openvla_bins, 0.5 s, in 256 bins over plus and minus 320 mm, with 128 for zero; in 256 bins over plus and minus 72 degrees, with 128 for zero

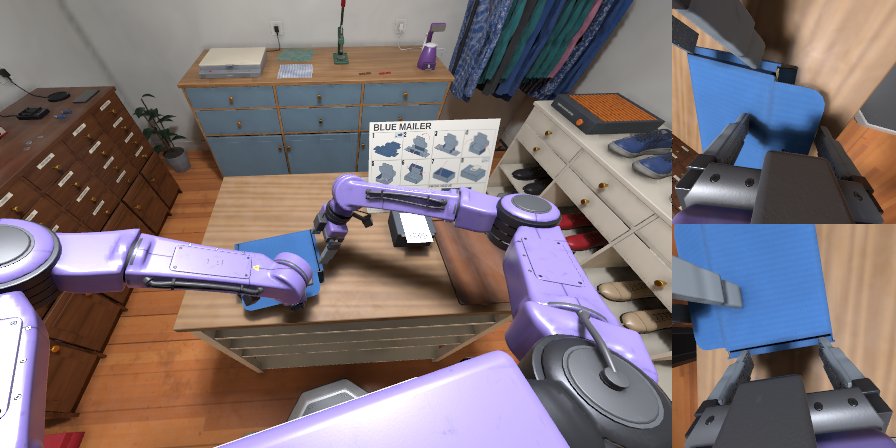R -46 59 714, -38 64 67, -24 -76 60, 93. L -107 158 651, -9 28 95, 22 94 -26, 94. Base. Head -16 52. Camera 1538, 0 -62 -79

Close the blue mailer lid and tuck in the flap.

128 128 128 128 128 128 254 126 119 129 136 126 129 255 128 128 128 128 128
